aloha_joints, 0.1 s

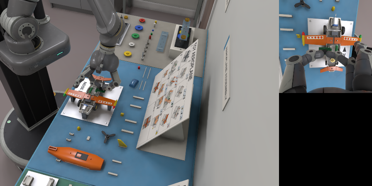R joints -84 28 -69 127 0 54 145, 439 93 89, 3 -27 -96, -89 -44 9, 4, tips 0 -17 158, 30 98 175, 0 11 160, -30 97 175. Torso joints 654. Base. Camera 1006 -385 887, -40 53 -75, 75 66 7
[-1.474, 0.485, -1.212, 2.218, 0.006, 0.943, 2.526, 0.03, 0.000, -0.017, 0.158, 0.030, 0.098, 0.175, 0.000, 0.011, 0.160, -0.030, 0.097, 0.175, 0.654, 0.000, 0.000, 0.000]

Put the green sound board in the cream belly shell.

[-1.489, 0.440, -1.278, 2.293, -0.027, 0.891, 2.520, 0.00, 0.000, -0.012, 0.156, 0.030, 0.098, 0.175, 0.000, 0.003, 0.156, -0.030, 0.095, 0.176, 0.654, 0.000, 0.000, 0.000]
